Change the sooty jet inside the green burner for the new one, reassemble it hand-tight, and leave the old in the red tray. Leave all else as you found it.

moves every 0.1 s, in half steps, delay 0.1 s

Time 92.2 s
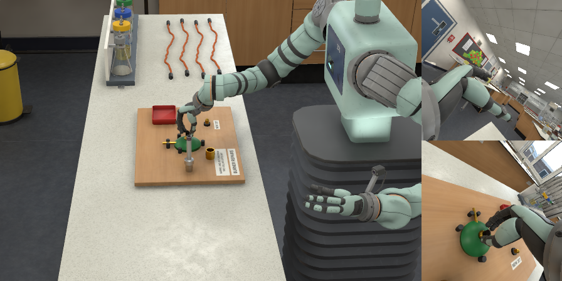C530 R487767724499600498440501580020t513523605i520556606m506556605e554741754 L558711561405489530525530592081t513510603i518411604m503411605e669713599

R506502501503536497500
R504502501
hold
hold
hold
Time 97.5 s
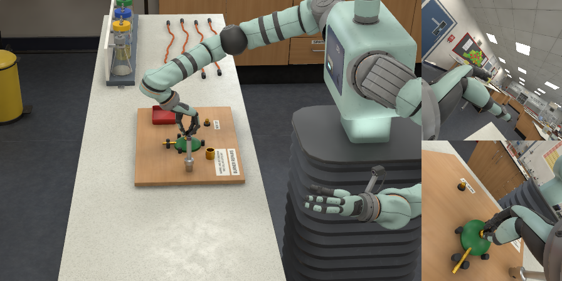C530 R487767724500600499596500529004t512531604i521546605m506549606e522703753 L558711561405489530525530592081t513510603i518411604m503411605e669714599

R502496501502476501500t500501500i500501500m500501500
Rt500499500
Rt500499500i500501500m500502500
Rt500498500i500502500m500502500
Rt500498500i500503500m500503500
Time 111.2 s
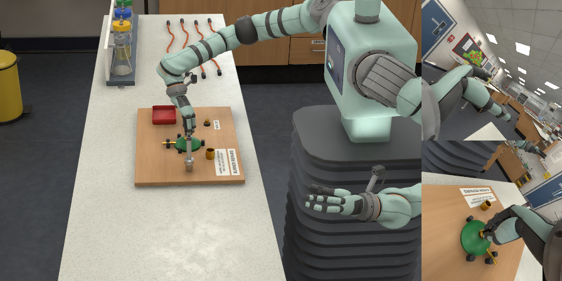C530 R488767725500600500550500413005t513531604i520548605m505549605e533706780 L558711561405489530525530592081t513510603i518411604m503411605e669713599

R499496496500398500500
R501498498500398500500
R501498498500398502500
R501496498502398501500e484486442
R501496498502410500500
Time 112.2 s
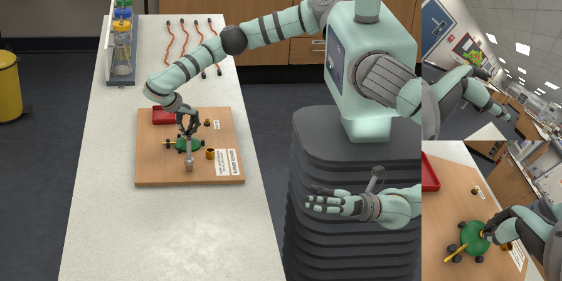C530 R487767724500600500590500544007t514529604i520548605m505550605e522702753 L558711561405489530526530592081t513510603i518411604m503411605e669713599

Rt500498500i500502500m500502500
Rt500498500i500503500m500503500
Rm500502500
Rm500501500
hold
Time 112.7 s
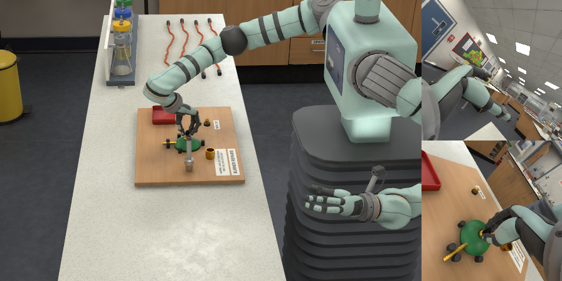C530 R487767724500600500590500544013t513527604i519552605m505553605e522703752 L558711561405489530526530592081t513510603i518411604m503411605e669713599

Rt500499500
Rt499499500
Ri500501500
R500496502500502500500t499498500i500502500m500502500
R500496502500522500500t500496500i500504500m500503500
R502498501500546500500
R501498504500572500500
R501498504500590500500
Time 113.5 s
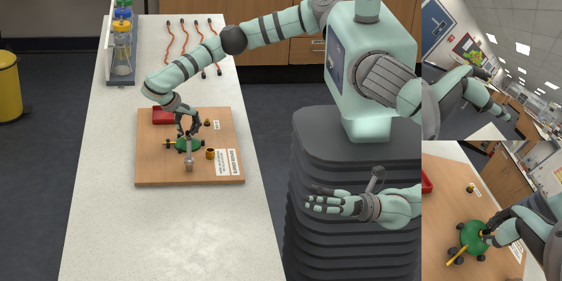C530 R487767724500600500598500521020t513523604i520556605m505555605e522702754 L558711561405489530526530592081t513510603i518411604m503411605e669713599

R501496504498598500500
R503498505499600502500
R503498505500602500500
R503496503500602500500
R502496501498600500500e545504590
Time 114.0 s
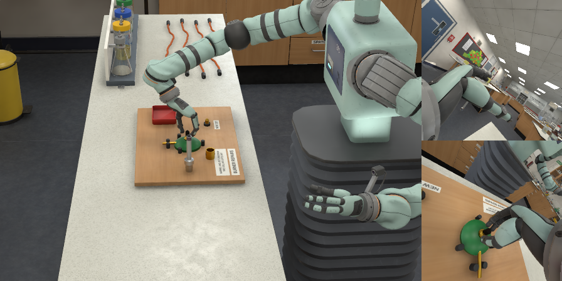C530 R487767725501600501573500432021t513523604i520556605m505556605e530705774 L558711561405489530526530592081t513510603i518411604m503411605e669713599

R502498501498600500500
R505498503498600500500
R505496503499600502500
R502498501500602502500
R504498501500602502500
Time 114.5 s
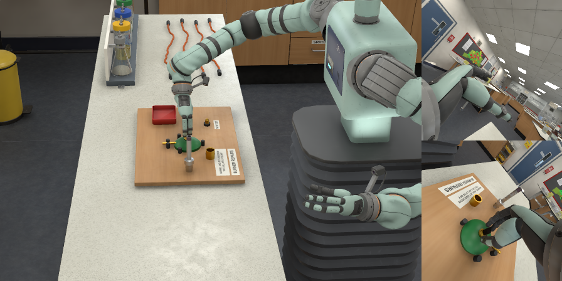C530 R487767725501600501495501400021t513523604i520556605m505556605e540704791 L558711561405489530526530592081t513510603i518411604m503411605e669714599

R506498499498598500500e534506529
R505496495496594501500
R503496497499596502500e531560492
R500496498500600502500
R498498500500604502500
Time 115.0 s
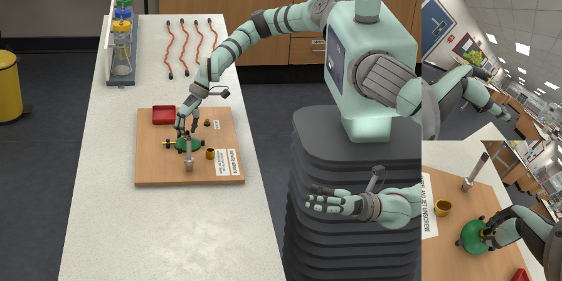C530 R488767725501600500411501454021t513523604i520556605m505556605e549712795 L558711561405489530525530592081t513510603i518411604m503411605e669713599

R500498500500604502500
R500496498502602501500
R500498498504600501500
R502498500504600501500
R502498500502600501500t500501500i500499500m500499500
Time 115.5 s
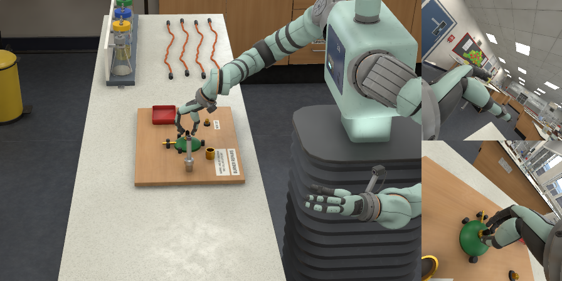C530 R488767724500600499412500548021t513523604i520556605m505556605e550732773 L558711561405489530525530592081t513510603i518411604m503411605e669713599

R500496498502588500500t500505500i500495500m500495500e532572348
R501498498502572500500e539554348
R506502501503544497500i500495500m500495500
R506502501503516497500t500504500i500495500m500495500
Rt500504500i500495500m500495500
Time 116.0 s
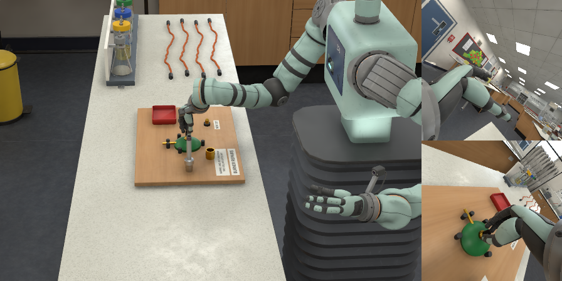C530 R487766724500600499458501591012t513527604i520552605m505551605e556743745 L558711560405489530525530592081t513510603i518411604m503411605e669714599

Rt500504500i500494500m501500500
Rt499500500i500499500m500499500
Rt500505499i500498499m500497499
R500498502500482500500t501508497i499496498m500495498
R500498502500456500500
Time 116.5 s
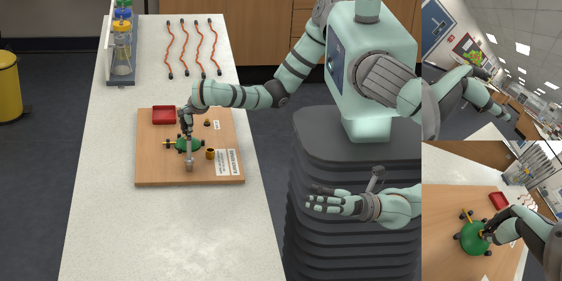C530 R488767724500600500457500590006t513529605i520548606m505549606e556743747 L558711561405489530525530592081t513510603i518411604m503411605e669713599

R500498502500430500500t500508498i499495499m500495498
R501498504500410500500t500508498m500494498
R503498503498400499500t500510497i499494498
R503498503498398499500t500511496m499494497
R503498503500398498500
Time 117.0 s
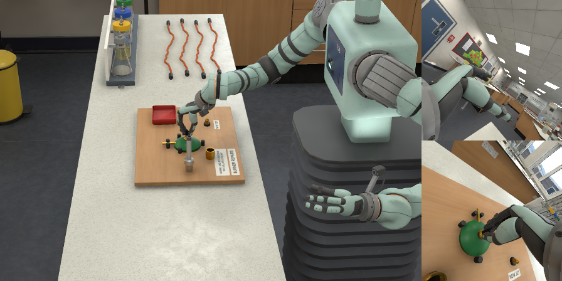C530 R488767724499600500410499544005t513530605i520547606m506548606e552733774 L558711561405489530526530592081t513510603i518411604m503411605e669713599

R500498502500398498500
R500498502498398499500
R501498504498398499500
R501500504498398499500
R501498504500398498500
